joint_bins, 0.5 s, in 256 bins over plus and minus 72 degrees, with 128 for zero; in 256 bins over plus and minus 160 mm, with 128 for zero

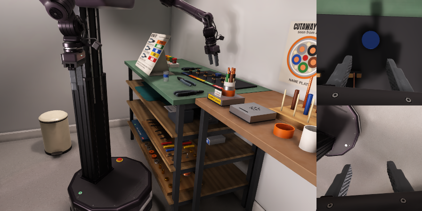R joints 34 97 -101 138 -30 -38 78, 141 -309 968, 0 0 -100, 49 -87 0, 58. L joints 18 73 -41 73 -51 -18 122, 432 594 946, 20 21 -96, 73 -68 0, 56. Torso joints 932. Base. Camera 775 -878 1187, -43 83 -35, 89 46 2

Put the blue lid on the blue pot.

128 128 128 128 127 128 129 134 133 120 127 116 129 127 120 130 128 128 128 128
